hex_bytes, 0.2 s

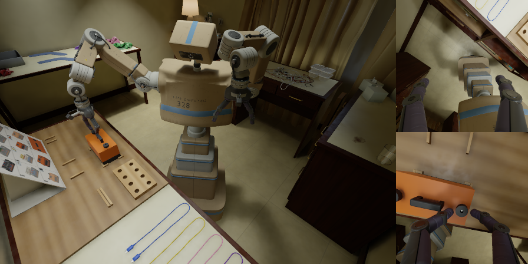R -519 631 769, 0 100 0, -83 -1 56, 32, tips 0 -25 146, 0 24 147. L 148 443 614, 0 100 0, -100 0 9, 126, tips 0 75 146, 0 -74 147. Base. Camera 1556, 1 64 77, 100 -2 0

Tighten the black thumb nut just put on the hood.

8038048277FD80224EBEF800800800800800800800800800800800800000800800800800800800800800800
